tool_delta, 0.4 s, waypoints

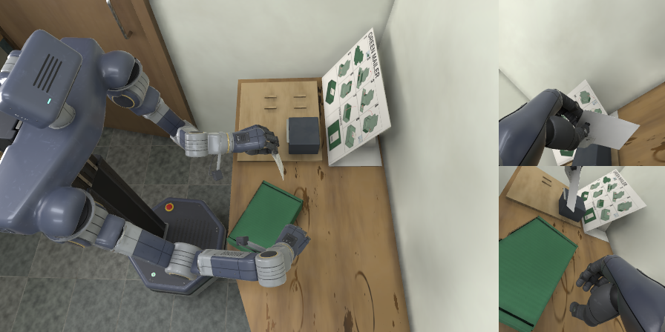R 33 1030 264, 1 100 2, 52 -2 86, 26, tips 15 26 125, 21 68 125, 4 67 125, -12 68 121, -28 70 109. L -3 932 530, 58 80 15, -80 60 -8, 0, tips 16 -46 122, 22 -55 125, 4 -56 125, -12 -51 120, -28 -54 109. Base. Camera 2022, -7 89 46, 100 8 0

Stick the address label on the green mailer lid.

R500500500500500500501t500500499i500500500m500500500r500501500l500500500 L613561480529515538500t501482491i498515494m501508496r500500500l500500500 B500500500
